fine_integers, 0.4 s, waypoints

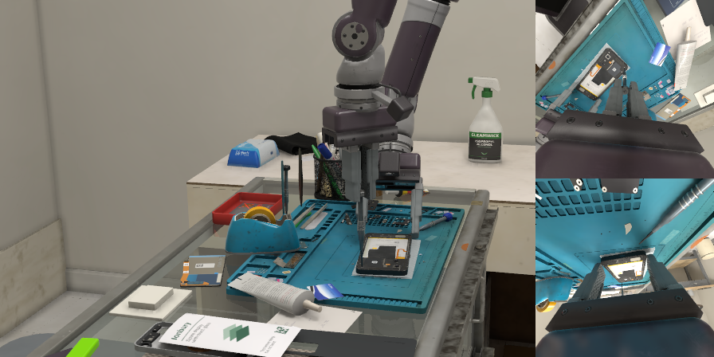R 401 75 28, -8 59 -80, -99 -15 0, 74. L 411 219 130, -1 0 -100, 75 66 -1, 14. Base. Camera 121 1414 486, 33 -91 -26, -94 -33 -3
40120,7488,2753,-20001,17245,6632,7432,41131,21915,13016,-13012,-28557,74,1374,0,0,0

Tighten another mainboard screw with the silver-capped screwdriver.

40123,7475,2723,-19999,17260,6619,6800,40840,21852,13965,-8525,-30206,94,0,-4,6,0
